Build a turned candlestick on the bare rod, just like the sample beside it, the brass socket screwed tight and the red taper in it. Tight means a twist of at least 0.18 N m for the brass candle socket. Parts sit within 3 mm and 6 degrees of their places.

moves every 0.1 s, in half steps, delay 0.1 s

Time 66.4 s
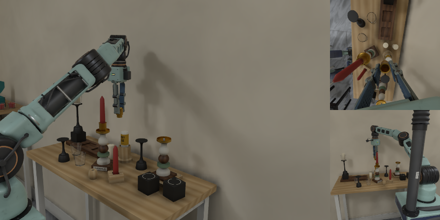C513 R453569553500600500533500594030e445520468

R591482446500478500500
R586482437499476498500
R583486430497478500500
R576488427497478500500
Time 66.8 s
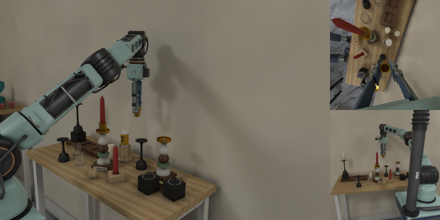C513 R473565541500600500516500599030e454518458

R572490425500478500500e543488433
R569488424500480500500e540490432
R563490429498482501500e529492443
R555492439498484501500e522494455
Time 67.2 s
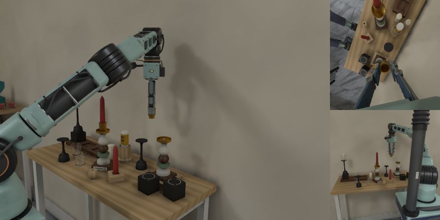C513 R489562525500600500500500600030e463515444

R543494453498486501500e516500467
R534496461500490500500
R523498474499494498500
R516496484499496498500
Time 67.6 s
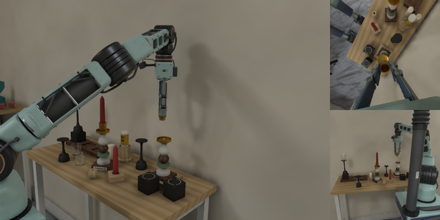C513 R499561514499600500490500599030e467514436

R507498493
hold
R500500500
hold
